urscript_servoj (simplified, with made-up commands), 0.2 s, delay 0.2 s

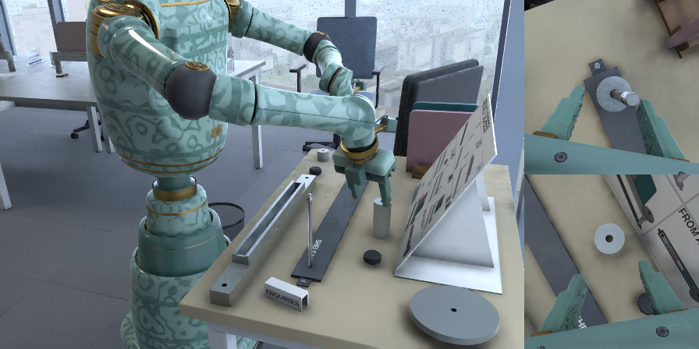R joints 82 36 -90 72 -102 69 -61, 591 -178 114, 12 39 -91, 95 -30 -1, 58. L joints 72 32 -87 102 88 -122 -14, 491 196 98, 24 35 -91, 81 -58 0, 58. Torso joints 329. Base. Camera 743 -1126 559, -35 85 -38, 93 37 -4
right: servoj([1.4227, 0.6313, -1.5776, 1.2516, -1.7738, 1.1972, -1.0620])
right: rq_move(120)
left: servoj([1.2490, 0.5599, -1.5175, 1.7737, 1.5352, -2.1296, -0.2432])
left: rq_move(121)
set_torso([0.329])
set_base([0.000, 0.000, 0.0000])

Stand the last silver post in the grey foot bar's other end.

left: servoj([1.4691, 0.5538, -1.5261, 1.7974, 1.9719, -2.2615, 0.1074])
left: rq_move(107)
set_base([0.000, 0.000, -0.0002])
